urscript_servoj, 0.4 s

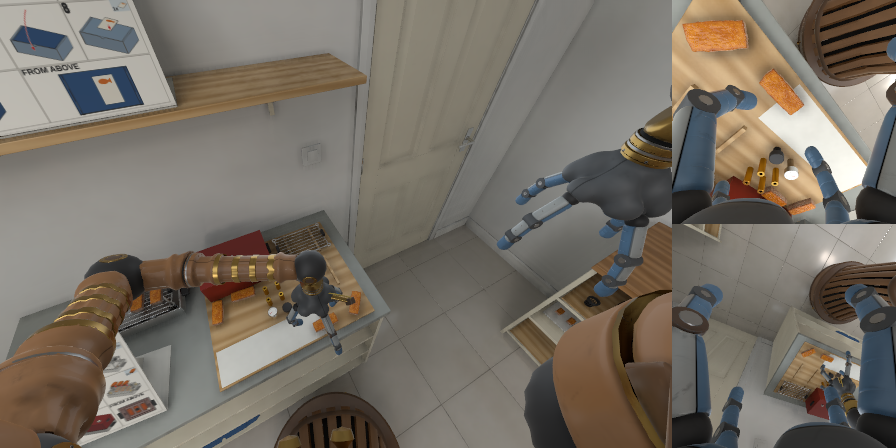R joints 104 95 -64 136 113 -104 -54, 356 -482 529, 0 0 -100, 0 100 0, 195, tips 0 -110 179, 109 0 179, 0 109 179, -109 0 179. L joints 34 63 -112 122 56 -88 118, 438 13 102, 0 1 -100, -91 -41 0, 195, tips 0 142 158, 60 0 179, 0 -139 161, -59 0 179. Torso joints 523. Base. Camera 113 -13 906, 66 -8 -75, -12 -99 0
servoj([1.8205, 1.6598, -1.1150, 2.3778, 1.9647, -1.8104, -0.9453]) # right
rq_move(0) # right
set_thumb([0.000, -0.110, 0.179]) # right
set_index([0.109, 0.000, 0.179]) # right
set_middle([0.000, 0.109, 0.179]) # right
set_ring([-0.109, 0.000, 0.179]) # right
servoj([0.5867, 1.1063, -1.9464, 2.1242, 0.9803, -1.5321, 2.0581]) # left
rq_move(0) # left
set_thumb([0.000, 0.142, 0.158]) # left
set_index([0.060, 0.000, 0.179]) # left
set_middle([0.000, -0.139, 0.161]) # left
set_ring([-0.059, 0.000, 0.179]) # left
set_torso([0.523])
set_base([0.000, 0.000, 0.0000])

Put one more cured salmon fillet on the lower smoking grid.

servoj([1.8200, 1.6595, -1.1148, 2.3805, 1.9656, -1.8088, -0.9422]) # right
servoj([0.5153, 1.0704, -1.9665, 2.0573, 0.9406, -1.4932, 2.0135]) # left
set_index([0.060, 0.000, 0.180]) # left
set_middle([0.000, -0.140, 0.160]) # left
set_ring([-0.060, 0.000, 0.179]) # left
set_base([0.000, 0.000, -0.0001])
